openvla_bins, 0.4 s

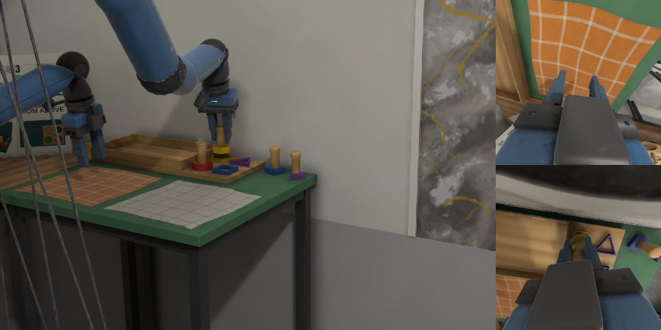R -68 -79 2049, 8 86 51, 97 5 -24, 25. L -373 -18 1899, 11 91 41, -52 40 -75, 47. Base. Camera 1360, -2 -96 -27

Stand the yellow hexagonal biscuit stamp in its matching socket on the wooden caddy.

128 138 131 128 128 128 33 128 128 128 128 128 128 127 128 128 128
